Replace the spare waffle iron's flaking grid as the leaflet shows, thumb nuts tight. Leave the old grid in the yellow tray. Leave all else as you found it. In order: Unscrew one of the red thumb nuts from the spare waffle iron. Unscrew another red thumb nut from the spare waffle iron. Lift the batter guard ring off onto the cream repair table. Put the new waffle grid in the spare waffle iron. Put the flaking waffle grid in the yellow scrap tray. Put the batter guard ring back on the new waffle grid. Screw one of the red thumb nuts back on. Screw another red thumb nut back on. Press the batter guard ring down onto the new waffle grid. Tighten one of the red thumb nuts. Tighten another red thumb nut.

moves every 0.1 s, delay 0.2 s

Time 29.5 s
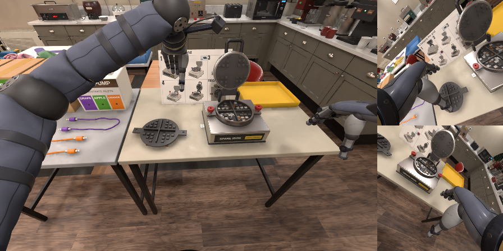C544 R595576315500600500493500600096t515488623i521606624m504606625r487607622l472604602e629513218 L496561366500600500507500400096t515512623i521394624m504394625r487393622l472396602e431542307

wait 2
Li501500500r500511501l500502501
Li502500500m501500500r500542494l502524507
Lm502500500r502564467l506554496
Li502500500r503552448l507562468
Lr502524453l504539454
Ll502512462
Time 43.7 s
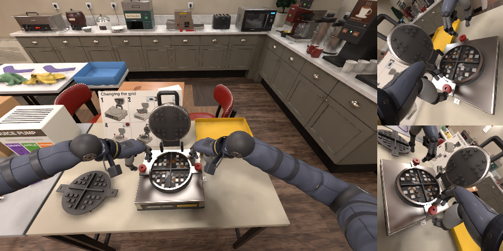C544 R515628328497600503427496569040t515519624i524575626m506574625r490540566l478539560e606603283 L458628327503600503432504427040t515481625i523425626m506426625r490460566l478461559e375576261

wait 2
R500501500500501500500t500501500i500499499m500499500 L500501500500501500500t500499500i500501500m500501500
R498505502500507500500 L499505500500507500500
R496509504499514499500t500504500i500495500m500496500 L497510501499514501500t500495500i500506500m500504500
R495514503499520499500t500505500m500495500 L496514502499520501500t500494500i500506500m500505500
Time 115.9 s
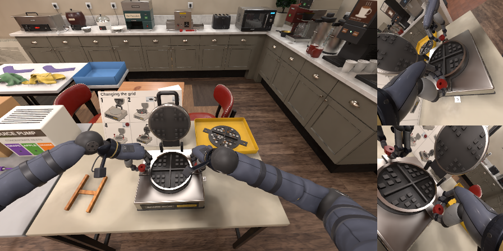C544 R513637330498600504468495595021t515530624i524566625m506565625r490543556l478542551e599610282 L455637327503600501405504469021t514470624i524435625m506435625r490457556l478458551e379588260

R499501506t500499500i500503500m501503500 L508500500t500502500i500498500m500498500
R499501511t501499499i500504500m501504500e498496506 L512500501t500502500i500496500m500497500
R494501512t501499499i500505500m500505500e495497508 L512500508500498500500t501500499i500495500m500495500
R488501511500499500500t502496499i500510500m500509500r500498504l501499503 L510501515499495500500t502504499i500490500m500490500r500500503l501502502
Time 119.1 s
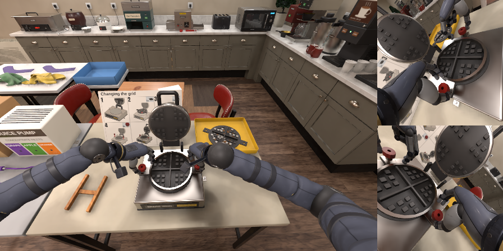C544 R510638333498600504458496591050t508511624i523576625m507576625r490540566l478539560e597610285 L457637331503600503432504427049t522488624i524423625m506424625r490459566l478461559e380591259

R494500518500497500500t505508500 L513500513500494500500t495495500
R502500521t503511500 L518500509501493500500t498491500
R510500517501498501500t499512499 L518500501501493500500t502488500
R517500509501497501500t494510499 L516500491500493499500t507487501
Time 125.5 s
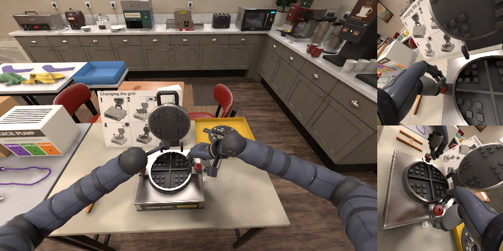C544 R512639329500600500415500553044t515514624i525580625m506568625r490540566l478539560e606599285 L455638329500600501554501416000t529445616i524432625m506432625r490459566l478461559e402612265

Rt500504500m500499500 Lt486515508i500505500m500505500
Rt501519497i499491499m499492496r500500498l501500499 L499501492t485539508i500495500m500494500
R500499498500500500500t503536490i498482497m499485492r500500497l501500497 L499499492t482548507i500490500m500488500
Rt505544482i497474494m499478489 L500497491t480554505
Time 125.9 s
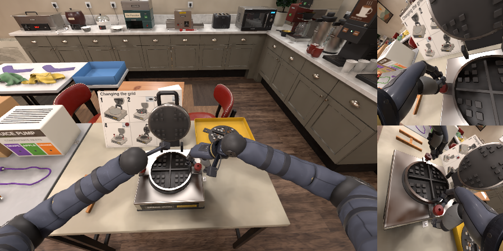C544 R513639329500600500416500554042t515516624i524581626m506566626r490540566l478539560e606599285 L455638328500600501554501416000t529443617i524435626m506438626r490459566l478461559e402612265

R502498497m499481490r500500497 L501495488t479554505
Rt504541481i496473493m499479491r500500497l501501497 L503493486t478552505
L503490484t476550505
Ri496472493m502484493r500500497 L504489483t474549504
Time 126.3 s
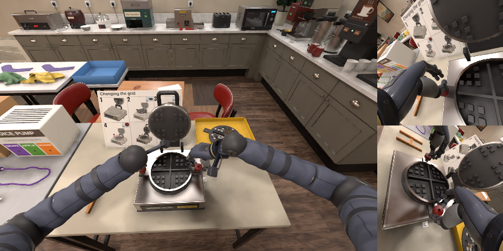C544 R513639328499600499415500553028t517527623i525578625m505560623r490540563l479539557e607599284 L455637329500600501555501417014t528455617i524426626m506426626r490459566l478461559e403612265

Rt504541480m505488494r500501497l500500498 L505487482t472548503
Rt504539481i496470492m504484491l500500498 L502494494t493510500
R498500497t502536482i494468491m500479489r500501497l500500498 L500496502499501500500t508485502e498496504
L500497501t513480503
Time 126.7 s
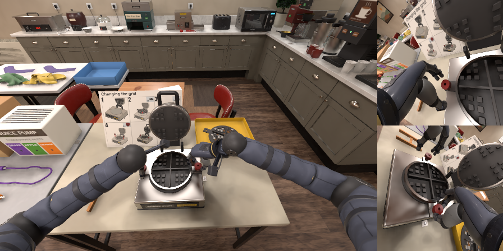C544 R513639331500600501416499554026t517530623i528580626m506561625r490540559l479540553e607599286 L455633327500600501554500416062t502502622i524425626m506426626r490459566l478461559e402612268

Lt510484501
Rm499481490r500501499l500501499 Lt505492500
hold
hold
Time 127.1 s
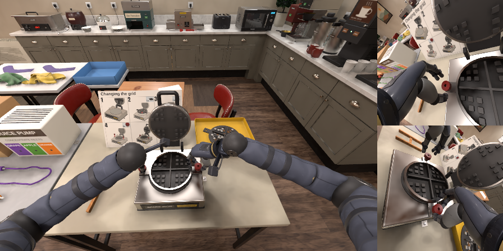C544 R513639330499600501416499554025t518529623i528579626m506560624r490541557l479540552e607599285 L456632327500600500554500416043t514483625i524425626m506426626r490459566l478461559e402610268

Rr500501499l500501499 L500506499
L500512499
L499513499
L499510499501500500500t500497500i500506500m500505500
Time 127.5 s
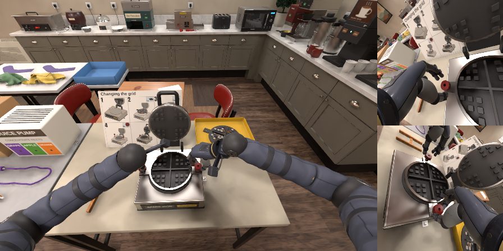C544 R513639330499600500416499554025t516529623i527579626m503559624r490542556l478541551e607599285 L456634327500600500553500415041t515481624i524425626m506426626r490459566l478461559e402611268

L500506499t500496500i500507500
L500503499t500496500i500507500m500505500
Lt500496500i500507500m500506500
Lt500496500i500507500m500505500
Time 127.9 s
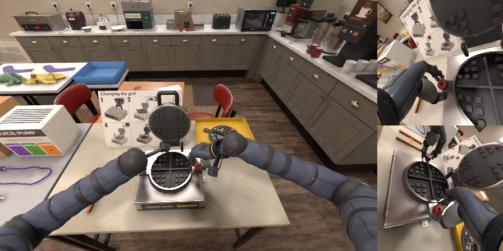C544 R513639330499600500416499554025t516529623i527579626m503559624r490542556l478542550e607599285 L455638327500600500553500415033t515478624i524431626m506430626r490459566l478461559e402612266

Lt500496500i500508499m500506500
L501500499t500495500i499502499m500506500
Ri493469490m502480489r499501500 L501500499t501500500i499501499m500506500
Lt501490498i499508498m500504498r500500499
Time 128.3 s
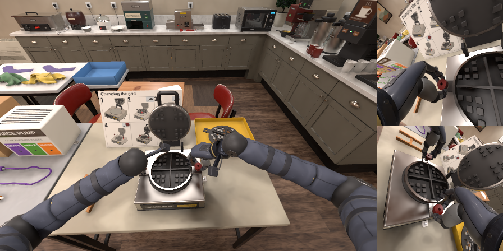C544 R513639330499600500416499554025t516529623i527579626m503559624r490542556l478542550e607599285 L455638327500600500554500416025t515475625i525436626m506436626r490459566l478461559e402612266

Lt503473490i498518494m500512493r500500497l500500498
Rt502537481m500481490 Lt505457480i496526490m499520489l501500497
R499499497500504499500 L501499499500504500500t507454476i495527488m499522488r500500497
R499500496499522499500 L501499499500521500500i494527488r500500497l501499497
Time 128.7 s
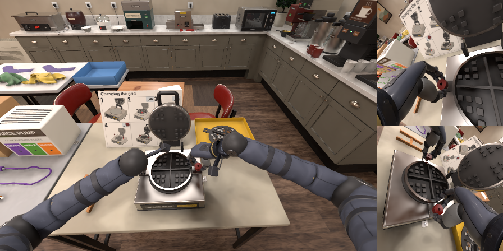C544 R513639330499600500415499553025t517529623i527579626m505560624r490543556l478542550e607599285 L455639327500600500553500415021t514473624i525437626m506438625r490459565l478461558e402612265

R499500496499541499500 L500499499500540500500t507461482i495524490m501518491
R500500497500551499500 L501499499500550499500t505463483m501516492r499500497l500500498e457467481
R501500499500555499500 L502499499500552499500t501459480i495528489m500516492r499500497l500500498
R503499501500556499500t517536483i487470490m497475488 L503499498500552500500t497457477i500532486m500516491l500500498
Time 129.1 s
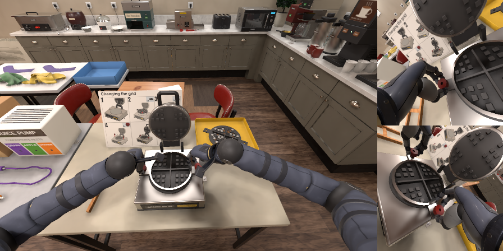C544 R513639330499600499442500581026t507530622i532577625m507564625r490543556l478542550e604604284 L455639328499600500515500401018t521471624i521435626m505441624r491459561l479460555e394607262

R506499501500554498500t523535483m497473487 L504499498500550500500t492458478i499534485r500499497l500499498e477466496
R508498501500539497500t530534484i483475491m495471486 L505499497500534499500t489459478m500512493l500499498e486475501
R513498503500520496500t523537483i485481494m492467485 Lt485460478i496534485m498511493r500499498
Rt509534482i494488496m496464484 L507498494499504500500t483460478r500499498l500499499
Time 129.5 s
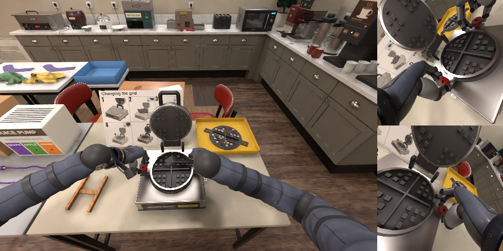C544 R511639328497600500509501600018t500534620i536566624m510568627r490543556l478542550e588616283 L456639328500600501446500416013t532467623i523433627m508446623r490459558l478460553e382592257

Rt499521488i498493498 Lt486460477i495535484l500499499
Rt498520488i498487495m496468483
Rt498520488i497485494m496470484 L504499496500500501500t493463482i496529488m500512493r500499500
R511499493t497512494i499490496m497475486r500499501l500499501 L504498496499491501500t497484495i497512497m500506497
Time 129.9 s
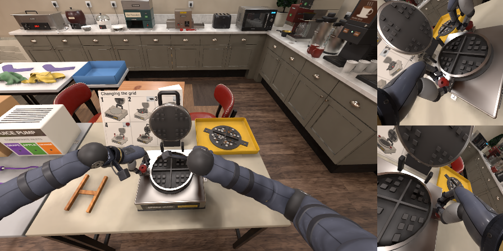C544 R511638330498600501518500598000t523552616i523558622m508561628r490543556l478542550e582617284 L456638327501600501441501420017t522469624i525434627m505442624r490458556l478458551e380589256

R511497493t494490504i500502500m498494494r500498504l501499503 L504498496499481501500t505500500i500499500m500501500r500501500
R512491493499501498500t492471508i501513502m499510498r500499506l500499505 L503497497500484501500t506501500i503498500m500501500r500501500
R511483492500498499500t491467508i501514502m500513498r500498508l501498507 L503496496t506502500i501496500m500499500
R509484493500487499500t486463507i500512502m499513498 L504488496500502501500t504502499i500495500m500498499
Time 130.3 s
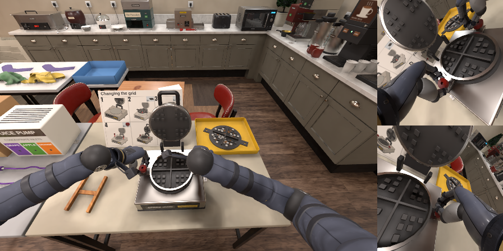C544 R512637330499600500518500598000t525551617i524561624m507563627r490541558l478541552e582617284 L456638327500600500455500410021t518472624i523433627m505440625r490458556l478458551e381591256

R505492497500475500500t490480501m499507499l501499504e528486501 L502478497500508500500t499508499i501492499m501490499r500501502l500501501
R501498500499468500500t498495500m499502500r500500502 L490470498500515500500t495513500i500489499m501483498r500501506l501502505
R499500500499466500500t501503500m500499501 L476467497500520500500t494511501i500492499m501483500r500500505l500502504
R499499499499465500500 L466469494499521500500t495506501m501491501r500500504l501502504
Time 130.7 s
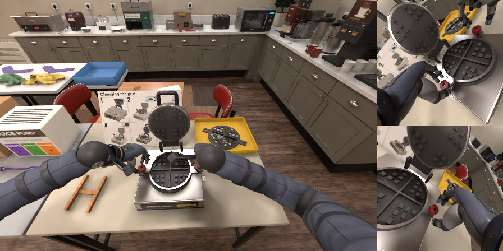C544 R513633329500600500492500600045t514515624i524574626m506576625r490540565l479539559e587613286 L455632327500600500450500413033t522477624i524426626m505433625r490459557l478459551e378590258

R501498498500465500500t501503500m500499500 L461473492499521500500m501499501r500500502l501501505
R502499499500466501500 L467479494500517500500t498500500r500500502l501500504
R503500500499468501500 L477485497500512500500i500501500r500500502
R502500500499474501500 L487493499499507500500r500500502
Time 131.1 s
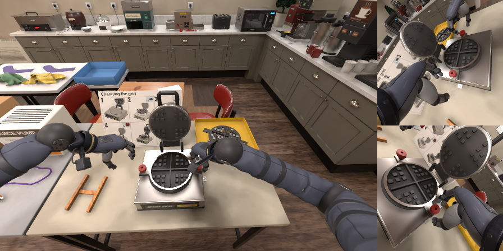C544 R514633329502600500443501582041t515519624i523575626m506575626r490540566l479539559e601606285 L440619324499600500426500433051t516486625i523420626m506420625r490459562l479461558e371576250

R501500500500482501500 L494497500r500500502
R501500499500490500500 L498499500500501500500
R501500499500495500500 Lr500500501
hold
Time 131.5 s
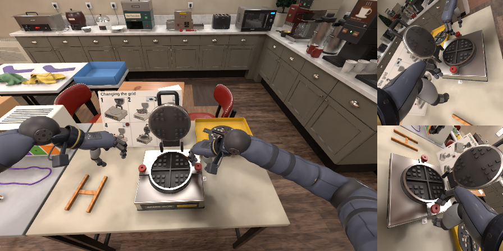C544 R515633329502600500418501558041t515519624i523575626m506574625r490540566l479539559e607600285 L435616323500600500420500440050t515486624i523421626m506420625r490459565l479461559e369572247

hold
hold
hold
R497505502500499501500
R494510504
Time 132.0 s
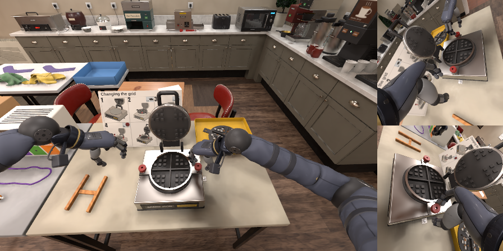C544 R515633329501600500417501556041t515519624i523575626m506574625r490540566l479539559e607600285 L435616324500600500420500440050t515486624i523421626m506420625r490459565l479461559e369572247

R495512503500499501500
R497511502t500504500i500495500m500496500
R499507501t500505500i500494500m500495500
R500503500i500494500m500495500
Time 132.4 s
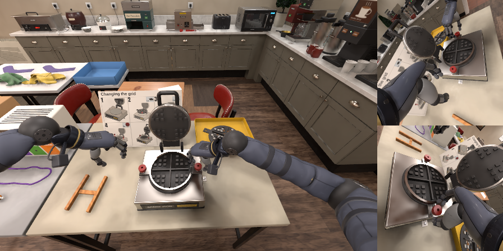C544 R513637330500600500416500554040t515519624i523574626m506574625r490540566l479539559e606601285 L436616324500600500420500440050t515486624i523421626m506420625r490459565l479461559e369572247

Rt500504500i500494500m500495500
Rt500504500i500494500m500495500
Rt500504500i500494500m500495500
Rt500504500i500498500m500495500
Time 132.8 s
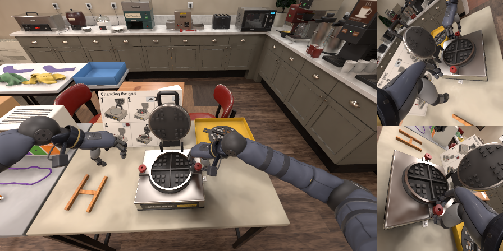C544 R513638330500600500416500554028t515524624i523567626m506568625r490540566l479539559e605602285 L435616324500600500420500440050t515486624i523421626m506420625r490459565l479461559e369572247

Rt500501499i500497499m500499499
R501500500500504500500t501518494i499489496m500492496r500500498l500500499
R500501499500522499500t504535486i497480493m499483492r500500497l500500497
R500500499500541499500t506545477i496475489m499477488l501500497
R501500500500551500500i496477490r500500497
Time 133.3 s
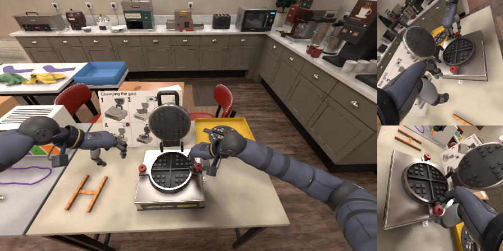C544 R513638330500600500417500556022t515527624i524564626m506565625r490540566l479539559e605602284 L436616324500600500420500440050t515486624i523421626m506420625r490459565l479461559e369572247

R501500501500549500500t512543477i495478490m497475488r500500497l501501497
R502499500500531500500t516542477i493480491m493474487e476513502
Rt521541478i493482492m493473486r500500497
Rt524541479m495472486r500501497l500500498
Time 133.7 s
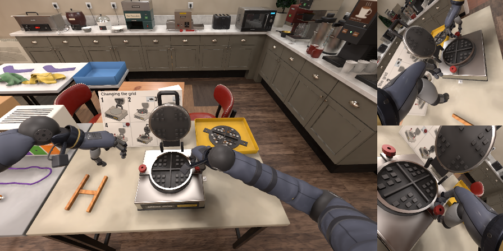C544 R513639330499600499471501596016t504532622i527558624m512566625r490540562l479539556e594613282 L436616324500600500420500440050t515486624i523421626m506420625r490459565l479461559e369572247

R504498502500501499500t525541478i494481491m501474487l500500498
hold
R503498502500499499500t519533486i494484493m500480491r500500499
R503498502500489499500t507512497i498494498m499493497
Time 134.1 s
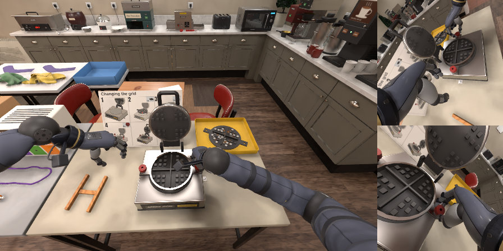C544 R512639330499600500480500598015t503532622i527558624m505566625r490541559l479540553e592614283 L436616324500600500420500440050t515486624i523421626m506420625r490459565l479461559e369572247

R504498502500481499500t500499500i501500500m499500500r500500501l500500501
R503497501500486500500t499499500i501501500m499502500
R502495501500494500500t498498499i500502499m499503500
R501486501500493500500t499497499i499503499m499504499
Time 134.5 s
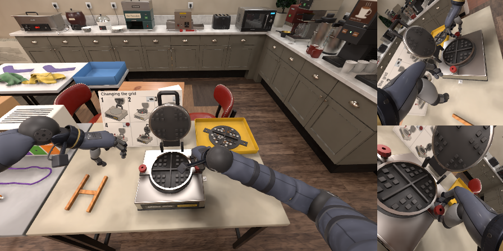C544 R513639330500600499465501594018t505530623i527560625m505566625r490541558l479540552e596612283 L436616324500600500420500440050t515486624i523421626m506420625r490459565l479461559e369572247

R503476501500487500500t505487501i500512500m500512500r500500502l500500502
R514470499500481500500t508485502i498519500m501513500r500500504l500500503
R526467498500476500500t509488502i498514500m502508500l500500503
R537470497500474500500t506495501i497506500r500501503l500500503
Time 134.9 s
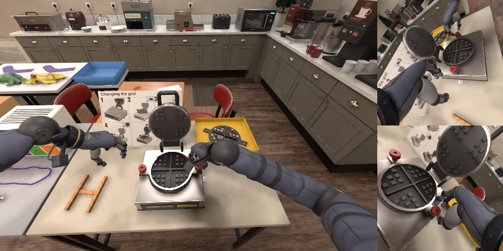C544 R513633330500600499453501588028t504526622i527566625m504572625r490541560l478540554e599608285 L436616324500600500420500440050t515486624i523421626m506420625r490459565l479461559e369572247

R541476496500475501500t504499500i498500500m501499500r500500502
R534482497499480501500t502500500r500500502
R523487498499486501500i499500500l501500501
R512493499500493501500r500500502
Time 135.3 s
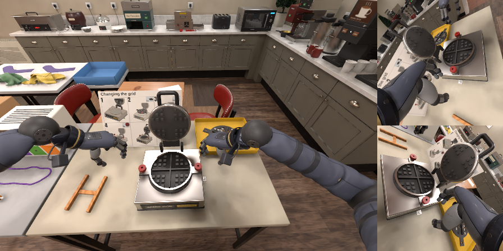C544 R528620329501600500424500565050t513514624i525579625m506580625r490541564l478540558e616594281 L435616324500600500420500440050t515486624i523421626m506420625r490459565l479461559e369572247

R504497500500497500500r500499501l501500501
R501499500
R501500500l500499501
hold
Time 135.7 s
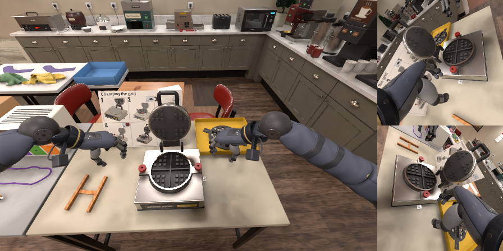C544 R534616328500600500416500554050t514514624i524579625m506579625r490541566l479540559e621589277 L435616324500600500420500440050t515486624i523421626m506420625r490459565l479461559e369572247

hold
hold
hold
hold
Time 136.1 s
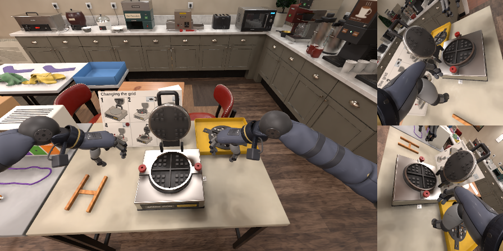C544 R534617328500600500416500554050t514514624i524579625m506579625r490540566l479539560e621589277 L435616324500600500420500440050t515486624i523421626m506420625r490459565l479461559e369572247

hold
hold
hold
hold
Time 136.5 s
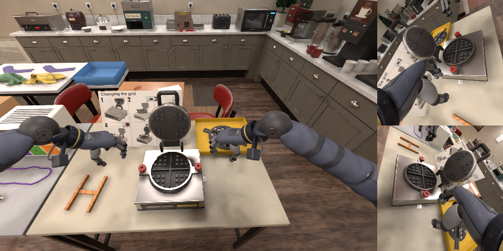C544 R535617328500600500416500554050t514514624i524579625m506579625r490540566l479539560e622589277 L435616324500600500420500440050t515486624i523421626m506420625r490459565l479461559e369572247

hold
hold
hold
hold
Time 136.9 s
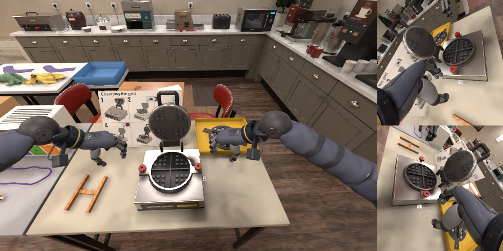C544 R534617328500600500416500554050t514514624i524579625m506579625r490540566l479539560e622589277 L435616324500600500420500440050t515486624i523421626m506420625r490459565l479461559e369572247

done
